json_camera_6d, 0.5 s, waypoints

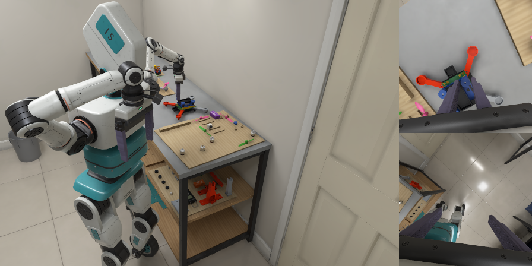R -207 45 1057, -3 84 54, -46 47 -75, 128. L -140 -239 2085, -3 84 54, -14 -54 83, 32. Base. Camera 1020, 3 -84 -54
{"right": {"position": [-0.207, 0.045, 1.057], "rotation": [0.887, 0.273, -0.371, -0.460, 0.470, -0.753], "gripper": 0.128}, "left": {"position": [-0.140, -0.239, 2.085], "rotation": [-0.990, 0.049, -0.135, -0.140, -0.543, 0.828], "gripper": 0.032}, "base": [0.000, 0.000, 0.000]}

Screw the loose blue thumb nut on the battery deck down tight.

{"right": {"position": [-0.207, 0.045, 1.057], "rotation": [0.887, 0.273, -0.371, -0.460, 0.470, -0.753], "gripper": 0.128}, "left": {"position": [-0.139, -0.237, 2.086], "rotation": [-0.807, 0.301, -0.508, -0.590, -0.451, 0.670], "gripper": 0.032}, "base": [0.000, 0.000, 0.000]}
